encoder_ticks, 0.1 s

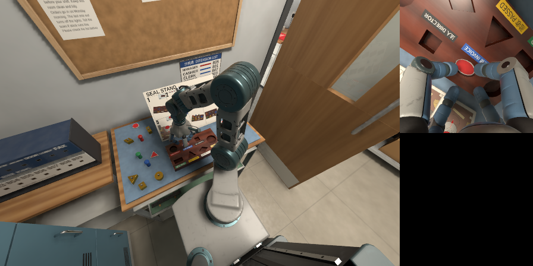R joints 33 -60 0 134 0 45 -60, 438 27 68, 0 0 -100, 7 100 0, 45, tips 0 -32 157, 31 0 157, 0 31 157, -30 0 157. Torso joints 531. Base. Head -26 52. Camera 7 130 695, 55 -27 -79, -44 -90 0
2428,1366,2050,3575,2049,2566,1369,45,0,-32,157,31,0,157,0,31,157,-30,0,157,531,0,0,2048,1752,2642

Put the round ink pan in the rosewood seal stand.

2360,1387,2077,3505,2049,2609,1462,48,0,-34,157,32,0,157,0,33,157,-32,0,157,530,0,0,2048,1753,2642
